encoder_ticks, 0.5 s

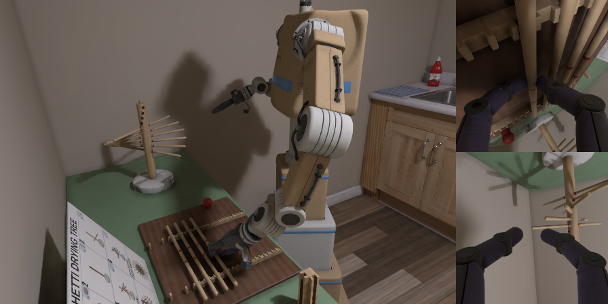R joints -33 12 -5 141 0 -43 -74, 358 -255 285, 89 11 -44, -7 99 11, 19, tips 0 -18 146, 0 17 147. L joints 16 64 -90 80 24 3 -69, 313 412 37, 63 -31 -71, 76 44 48, 7, tips 0 12 146, 0 -12 147. Torso joints 682. Base. Camera 214 1098 654, 6 -92 -39, -100 -5 -5
1672,2188,1991,3647,2048,1563,1201,19,0,-18,146,0,17,147,2232,2771,1024,2953,2325,2085,1258,7,0,12,146,0,-12,147,682,0,0,2048

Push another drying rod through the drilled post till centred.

1672,2188,1991,3647,2048,1563,1201,19,0,-18,146,0,18,147,2232,2770,1024,2953,2325,2085,1258,0,0,2,141,0,6,138,682,0,0,2048
